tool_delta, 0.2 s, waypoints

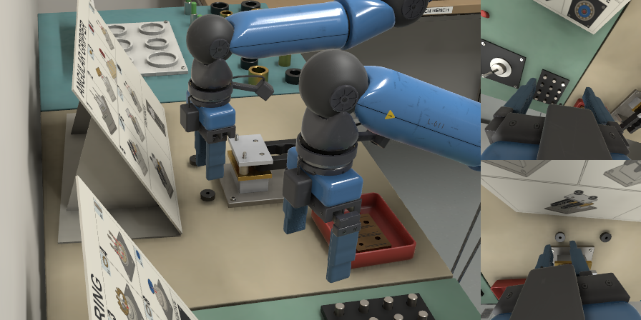R -25 701 1121, 1 100 1, -40 0 92, 35. L 116 607 788, 0 100 0, -45 0 89, 94. Base. Camera 770, 2 52 85, 100 -4 0

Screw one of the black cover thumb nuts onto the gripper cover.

R503499519501501520500 B500500500
